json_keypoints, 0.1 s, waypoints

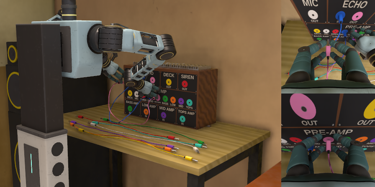R 583 -33 157, 87 0 -49, 0 -100 0, 26, tips 18 -22 131, 19 20 131, -19 17 130, -19 -17 131. L 468 113 241, 76 -1 -65, 1 -100 2, 5, tips 19 11 131, 19 -11 131, -19 -12 131, -19 12 131. Base. Camera -915 -1268 511, 73 66 -18, 67 -75 0
{"right": {"points": [478.7, -33.2, 215.9, 583.4, -10.0, 157.3, 583.6, -55.7, 157.3], "thumb": [18.3, -21.9, 130.9], "index": [18.6, 20.0, 130.6], "middle": [-18.6, 16.9, 130.4], "ring": [-18.6, -16.6, 130.8]}, "left": {"points": [377.2, 114.0, 319.5, 468.1, 100.5, 241.3, 467.9, 125.9, 240.8], "thumb": [18.6, 10.7, 130.9], "index": [18.6, -10.9, 130.6], "middle": [-18.6, -11.8, 131.2], "ring": [-18.6, 12.0, 131.3]}, "base": [0.0, 0.0, 0.000]}

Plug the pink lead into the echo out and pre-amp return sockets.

{"right": {"points": [472.3, -34.5, 215.1, 577.0, -23.8, 156.7, 577.1, -43.8, 156.6], "thumb": [18.3, -7.5, 124.8], "index": [18.6, -2.6, 119.6], "middle": [-18.6, -7.9, 118.8], "ring": [-18.6, 7.5, 119.2]}, "left": {"points": [377.2, 113.9, 320.0, 468.2, 100.5, 241.8, 467.8, 126.4, 241.3], "thumb": [18.5, 10.7, 130.4], "index": [18.6, -10.8, 130.6], "middle": [-18.6, 12.1, 118.4], "ring": [-18.6, -11.0, 119.3]}, "base": [0.5, 0.3, 0.000]}
